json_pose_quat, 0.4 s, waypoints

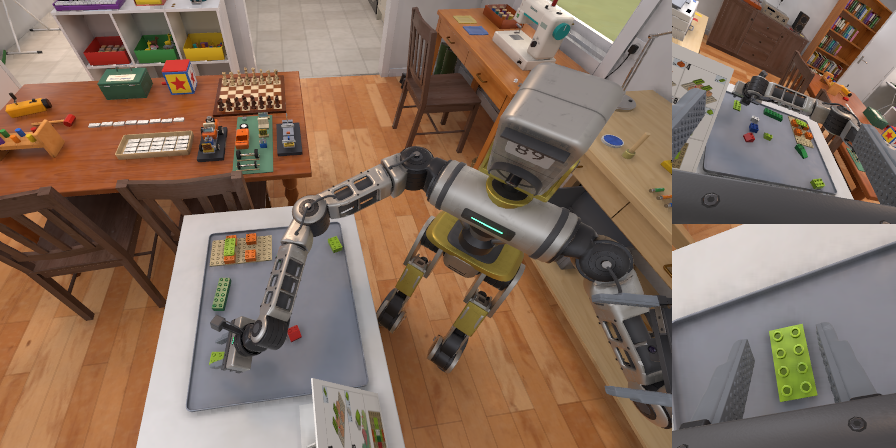R 665 -368 54, 44 -55 -71, -79 -62 0, 48. L 329 213 431, 49 -87 -7, -81 -49 32, 110. Base. Camera 676 -11 869, -49 -36 -79, -61 79 2
{"right": {"position": [0.665, -0.368, 0.054], "rotation": [0.166, 0.831, -0.405, 0.344], "gripper": 0.048}, "left": {"position": [0.329, 0.213, 0.431], "rotation": [0.433, 0.683, -0.261, 0.527], "gripper": 0.110}, "base": [0.000, 0.000, 0.000]}

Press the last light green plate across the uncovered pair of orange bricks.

{"right": {"position": [0.666, -0.369, 0.022], "rotation": [0.166, 0.831, -0.404, 0.344]}}
